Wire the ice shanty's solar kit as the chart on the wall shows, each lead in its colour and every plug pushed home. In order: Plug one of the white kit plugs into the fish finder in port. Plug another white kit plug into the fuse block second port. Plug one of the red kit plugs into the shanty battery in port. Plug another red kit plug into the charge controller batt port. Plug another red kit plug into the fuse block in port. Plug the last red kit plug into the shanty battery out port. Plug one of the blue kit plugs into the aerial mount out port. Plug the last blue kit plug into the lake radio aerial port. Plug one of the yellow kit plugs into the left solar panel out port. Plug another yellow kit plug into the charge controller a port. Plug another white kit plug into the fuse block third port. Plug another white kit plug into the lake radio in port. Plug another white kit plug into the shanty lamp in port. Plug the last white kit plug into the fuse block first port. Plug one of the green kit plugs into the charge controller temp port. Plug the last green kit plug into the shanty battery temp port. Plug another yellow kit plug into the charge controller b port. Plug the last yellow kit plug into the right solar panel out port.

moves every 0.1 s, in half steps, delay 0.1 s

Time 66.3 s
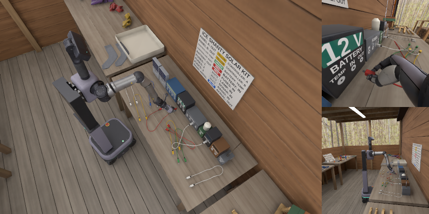C559 R536872466561572534549500413002t514529604i513549605m506538552r491536547e460778480

Rt503524489i505477489
R502496505t502516494i503485494
Rt501513496i502488496
hold
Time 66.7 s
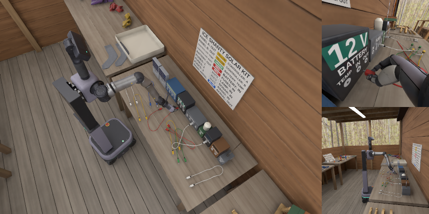C559 R539872468560572534550500413002t515529604i514549605m506538552r491536547e460780481

hold
Ri502487495
hold
hold
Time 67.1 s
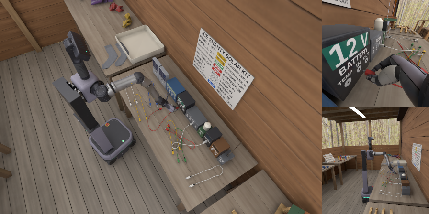C559 R539872468561572534550500413003t515528605i513550605m506538552r491536547e460780481

R500496500495510504500
R504496505495518511500
R506496510495516511500
R508498515
